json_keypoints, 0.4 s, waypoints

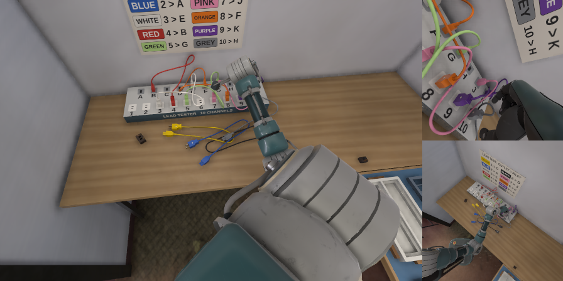R 433 -609 133, -27 -43 -86, 79 -61 6, 33, tips 15 15 124, 15 83 125, 6 43 74, -10 40 66, -21 39 60. Base. Head -45 57. Camera 102 -54 692, 38 -38 -84, -71 -71 0
{"arm": {"points": [464.8, -557.2, 236.6, 411.4, -592.3, 131.6, 453.6, -624.8, 134.6], "thumb": [15.0, 14.6, 124.1], "index": [14.8, 82.6, 125.4], "middle": [5.7, 43.2, 74.4], "ring": [-9.9, 40.1, 66.4], "little": [-21.0, 38.6, 59.8]}, "base": [0.0, 0.0, 0.000], "head": [-0.783, 1.001]}

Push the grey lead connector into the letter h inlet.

{"arm": {"points": [390.0, -530.5, 295.5, 361.5, -535.8, 176.1, 405.1, -564.5, 178.4], "thumb": [15.1, 14.3, 124.1], "index": [14.8, 79.6, 125.2], "middle": [5.7, 43.2, 74.6], "ring": [-10.0, 40.3, 65.8], "little": [-21.1, 39.1, 59.4]}, "base": [-0.2, 0.1, 0.000]}
